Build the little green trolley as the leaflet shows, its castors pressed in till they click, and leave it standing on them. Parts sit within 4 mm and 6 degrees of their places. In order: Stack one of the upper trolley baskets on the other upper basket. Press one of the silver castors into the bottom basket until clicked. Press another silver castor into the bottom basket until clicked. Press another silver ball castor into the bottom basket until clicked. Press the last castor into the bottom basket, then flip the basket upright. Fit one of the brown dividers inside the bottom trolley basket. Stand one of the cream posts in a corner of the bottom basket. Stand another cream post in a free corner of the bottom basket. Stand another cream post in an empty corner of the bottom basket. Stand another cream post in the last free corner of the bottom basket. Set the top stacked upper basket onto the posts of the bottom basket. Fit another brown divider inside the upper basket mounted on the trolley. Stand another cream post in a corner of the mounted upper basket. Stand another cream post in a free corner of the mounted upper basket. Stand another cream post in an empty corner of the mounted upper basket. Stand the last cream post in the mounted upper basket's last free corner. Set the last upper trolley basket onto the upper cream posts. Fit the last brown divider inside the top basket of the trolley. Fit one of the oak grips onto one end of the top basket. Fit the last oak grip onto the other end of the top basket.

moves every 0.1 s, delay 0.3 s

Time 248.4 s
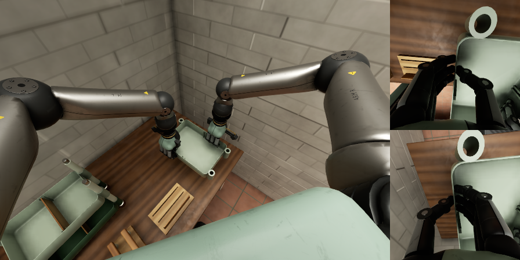C553 R527654354499600500439500421000t500493643i523506646m500506647r477506647e590548330 L475653337500600501561500579000t500508644i523494646m500494646r477494646e420545299

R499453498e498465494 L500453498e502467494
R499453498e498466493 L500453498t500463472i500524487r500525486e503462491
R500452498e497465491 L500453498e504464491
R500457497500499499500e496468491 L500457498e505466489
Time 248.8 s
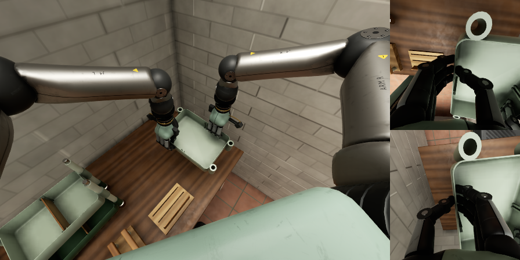C553 R527634354499600500439500421000t500493643i523506647m500506647r477507647e591534328 L475634337500600500561500579000t500507643i523494646m500494646r477494647e419532296

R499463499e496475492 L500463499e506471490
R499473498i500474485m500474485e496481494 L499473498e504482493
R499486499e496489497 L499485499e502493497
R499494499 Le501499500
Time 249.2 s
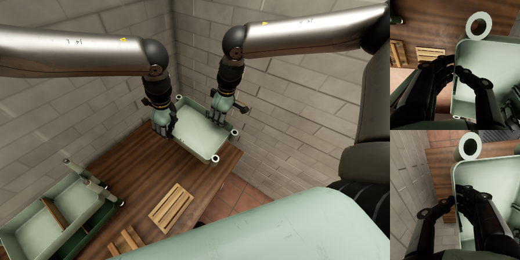C552 R527615354500600500439500421000t500493643i523506647m500506647r477506647e591520323 L475615337500600500561500579000t500507643i523494646m500494646r477494647e420517292

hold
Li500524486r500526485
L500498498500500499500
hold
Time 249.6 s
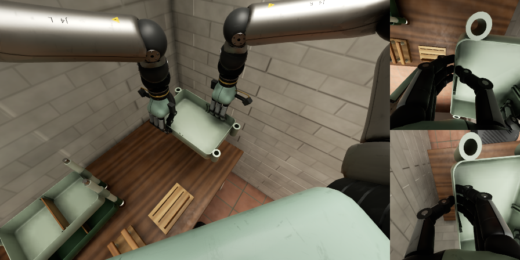C552 R527610354500600500439500421000t500493643i523506647m500506647r477506647e591517322 L475610337500600500561500579000t500507643i523494646m500494646r477494647e420515291

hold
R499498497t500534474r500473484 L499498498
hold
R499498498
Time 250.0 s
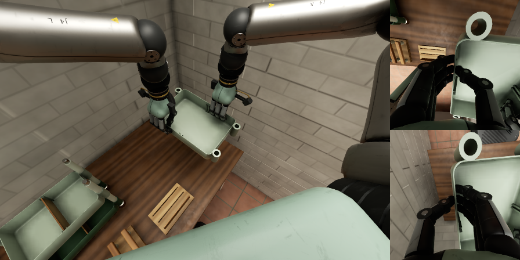C553 R527610354500600500439500421000t500493643i523506647m500506647r477506647e591517322 L475610337500600500561500579000t500507643i523494646m500494646r477494647e420515291

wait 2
B499501503
B498503512
B495506524
B492510536
B490514548
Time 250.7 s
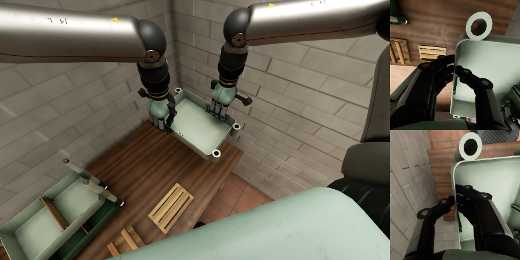C553 R527611354500600500439500421000t500493643i523506647m500506647r477506647e590517322 L475610337500600500561500579000t500507643i523494646m500494646r477494647e419515290

Rt500534475i500474484m500474484 Lt500464473r500527484 B488516557
B486517566
B485518572
B484519574
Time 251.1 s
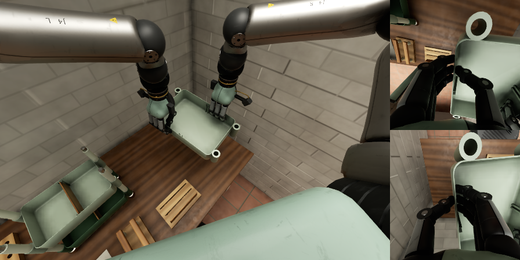C553 R527610354500600500439500421000t500493643i523506647m500506647r477506647e590517322 L475610337500600500561500579000t500508643i523494646m500494646r477494647e419515290

B484520575
B484520574
B485519570
B486517563
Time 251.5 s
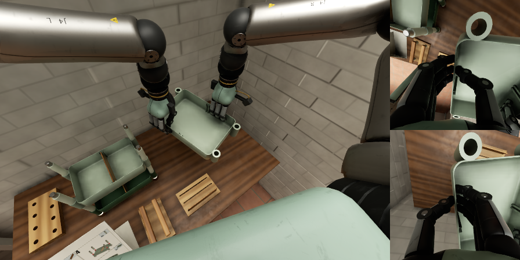C553 R527611354500600500439500421000t500493643i523506647m500506647r477506647e587517323 L475610337500600500561500579000t500508643i523494646m500494646r477494647e417515287

B488514556
B491512546
B493510537
Rt500533476i500473484 B495506524
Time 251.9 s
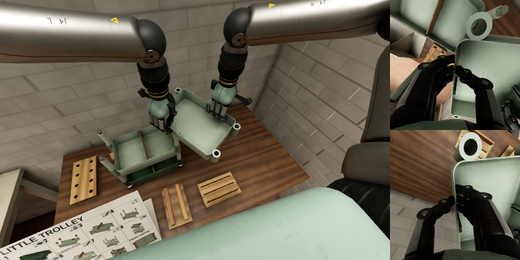C552 R528610354500600500439500421000t500493643i523506647m500506647r477506647e590517323 L475610337501600500561500579000t500508643i523494646m500494646r477494647e419515289

B498503511
hold
hold
hold
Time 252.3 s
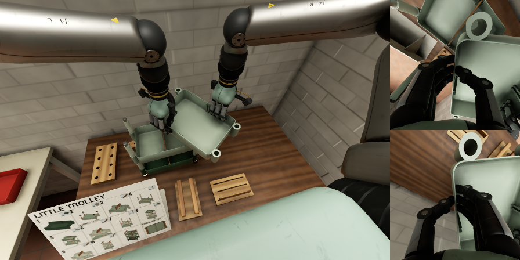C552 R528610354500600500439500421000t500493643i523506647m500506647r477506647e592517322 L475610338501600500561500579000t500508643i523494646m500494646r477494647e421516291

hold
hold
R498485498 L498486497e504490496
R499474499e495484494 L499475497500500500500e508479491
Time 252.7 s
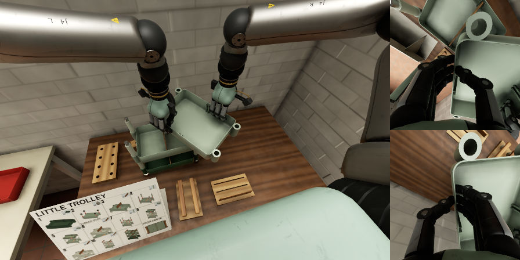C553 R527611354500600500439500421000t500493643i523506647m500506647r477506647e591517322 L475610337500600500561500579000t500508643i523494646m500494646r477494647e420515291

R500471498500500499500e494478492 L501471497e507479491
R501475497e494483493 L500475496t500465474i500525485r500527483e505487494
R499484499e496491497 L499484498e503493497
Re497498500
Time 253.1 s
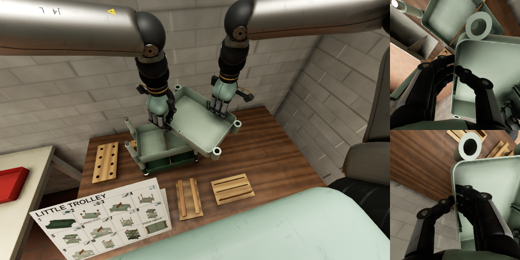C553 R527604354500600500439500421000t500493643i523506647m500506647r477506647e591512319 L475604337500600500561500579000t500508643i523494646m500494646r477494647e422509288

hold
Rt500533477m500473484r500473483
hold
R500497497 L500497497
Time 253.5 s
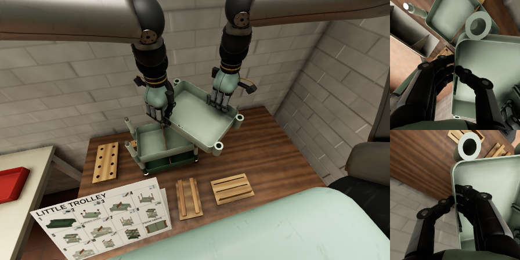C552 R527599355500600500439500421000t500493643i523506647m500506647r477506647e590510318 L475599337500600500561500579000t500508643i523494646m500494646r477494646e422507287

R500497497
R500497498 L499497497
L499497497
hold
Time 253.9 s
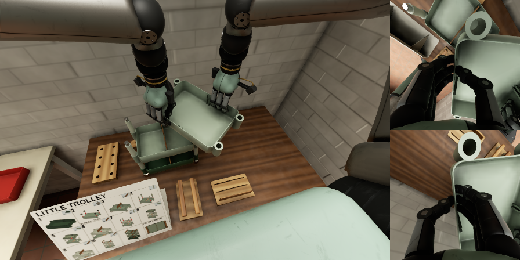C553 R527599354500600500439500421000t500492643i523506647m500506647r477506647e590510318 L475599337500600500561500579000t500508643i523494646m500494646r477494646e422507287

hold
hold
B500500505
B500500518
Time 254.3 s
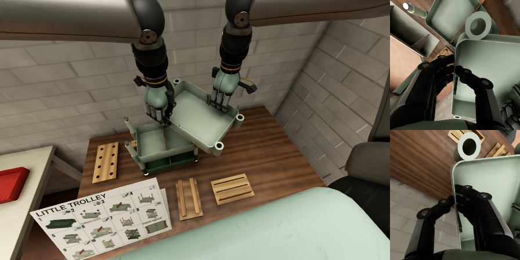C553 R527599354500600499439500421000t500493643i523506647m500506647r477506647e590510318 L475599337500600500561500579000t500508643i523494646m500494646r477494646e422507287

R499498498 B500500535
Rt500533478i500473483 B500500549
B500500558
B500500558
B500500552
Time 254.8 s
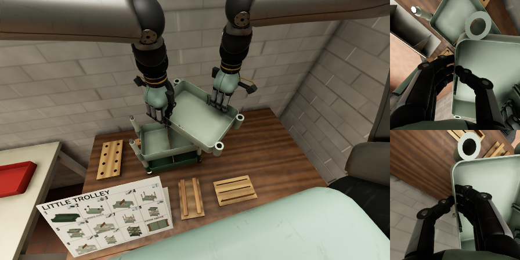C553 R527599354500600500439499421000t500492643i523506647m500506647r477506647e587510320 L475599337500600500561500579000t500508643i523494646m500494646r477494646e419507285

B500500538
B500500521
Lt500465475i500526484r500527483
hold
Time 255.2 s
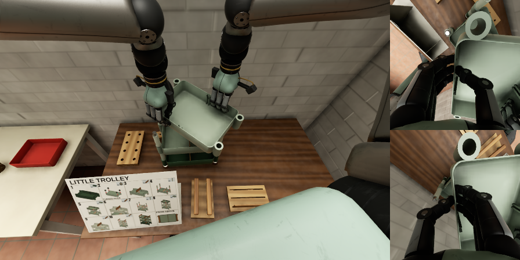C553 R527599354500600500439500421000t500492643i523506647m500506647r477506647e590510319 L476599337500600500561500579000t500508643i523494646m500494646r477494646e422506285

hold
hold
hold
hold
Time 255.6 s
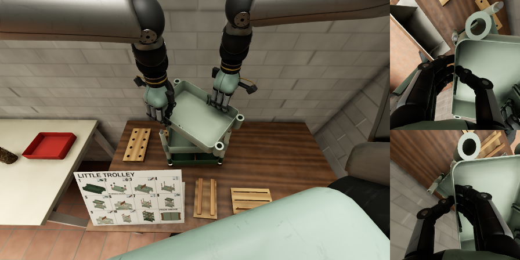C553 R527599354500600500439500421000t500492643i523506647m500506647r477506647e590510318 L475599337500600500561500579000t500508644i523494646m500494646r477494646e422507287

hold
hold
R500498499t500532479m500473483r500472482 L500498498500499500500
R498500506499496499500 L500500499499496500500
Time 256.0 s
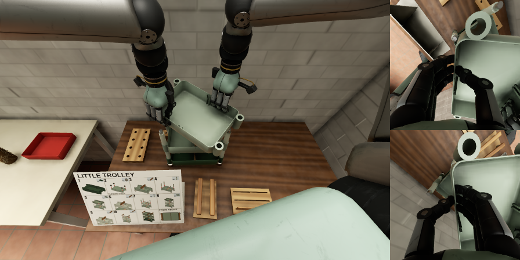C553 R527599354500600500439500421000t500492643i523506647m500506647r477506647e590510318 L475599337500600500561500579000t500508644i523494646m500494646r477494646e422507287

R496503514498492499500 L501502501499493499500
R494505523498489499500 L502505503498489499500
R493507528498487499500 L503507504497486499500e509507506
R492508529497486499500 L505507504497485498500e511503505
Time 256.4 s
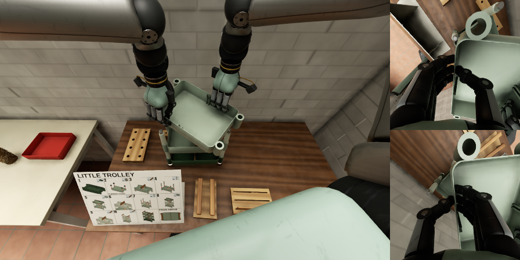C552 R527600357501600498443499418000t500492644i523506647m500506647r477506647e587510320 L476599337500600499558501582000t500508644i523494646m500494646r477494646e422508288

R492507528497485499500 L506506504497486498500e510506506
R491507527498485499500 L506505504497486499500e509510508
R490507525498486498500 L506506503497486499500e509512508
R492506521498488498500 L505504503498488499500
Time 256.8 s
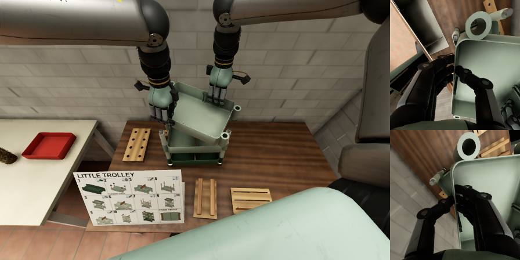C553 R524604369502600494460495408000t500492644i523505647m500506647r477506647e574512325 L478603339503600494539504592000t500508644i523494646m500494646r477494646e426510290

R493504515499491499500 L504503502499491499500
R496501507500496500500
L501498498500499500500
hold
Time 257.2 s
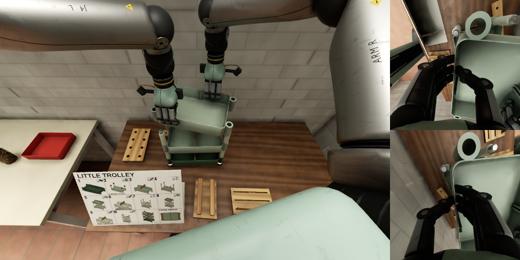C553 R520607380506599491480492402000t500492644i523505647m500506647r477506647e560514328 L481606342505599491520508598000t500508644i523494646m500494646r477494646e429514292

hold
Lt500465476
hold
R499499499 L498498499
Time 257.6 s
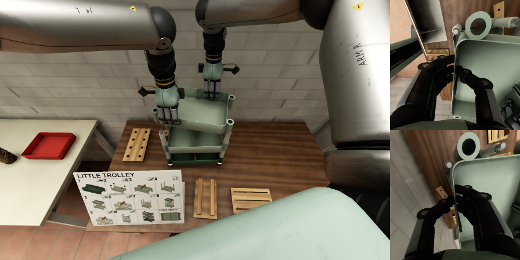C553 R520608381506599491481492402000t500492644i523505647m500506647r477506647e560515328 L481606342505599490519508598000t500508644i523494646m500494646r477494646e429514293

R499499499 L497499499
hold
R499498498
hold
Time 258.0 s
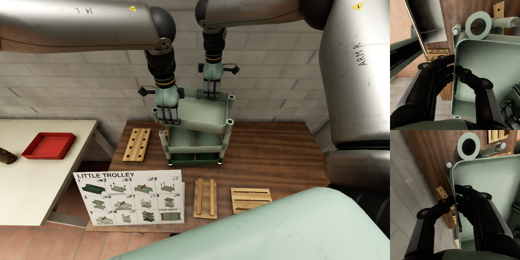C553 R520608381506599490481492402000t500492644i523505647m500506647r477506647e559515328 L481606342505599491519508598000t500508644i523494646m500494646r477494646e429514292

hold
R497500500500496499500 L502499495499496499500
R494502502499491499500 L505501491499491499500
R491504503498489498500 L506502489498489498500
R491505503498489498500 L507503490498489498500
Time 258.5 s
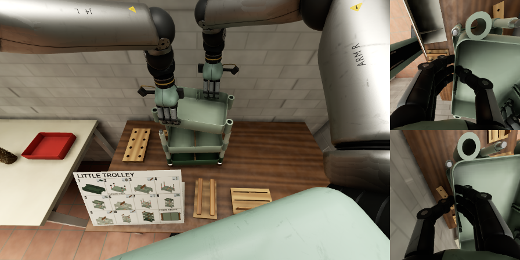C553 R519608382506599491483492402000t500492644i523505647m500506647r477506647e558515329 L481607342506599490516509598000t500508644i523494646m500494646r477494646e428515293

R492507502498491499500 L505505491498491499500
R495507500499494499500 L505506493499493499500
R498504499500497499500 L503504495
R500500498 L501500497
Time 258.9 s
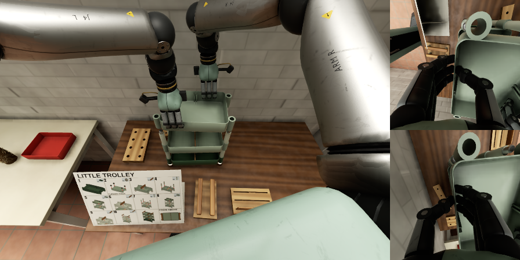C553 R516612384510599488500488401000t500492644i523505647m500506647r477506647e549518329 L485610338510599488500512599000t500508644i523494646m500494646r477494646e427518294

hold
hold
R500500498t500532480i500473482 L499500498500500500500
R500502498500500501500 L499502498
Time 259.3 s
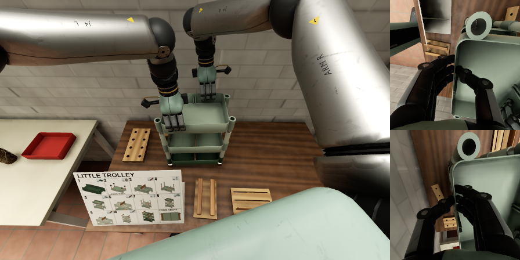C553 R516613384511599488502488401000t500492644i523505647m500506647r477506647e547519329 L485611337510599488498512599000t500508644i523494646m500494646r477494646e426520294

R500503498 L499503498
R500503498501500500500 L499503498i500526483r500528482
R500504498 L499503497
R500504498 L499504497
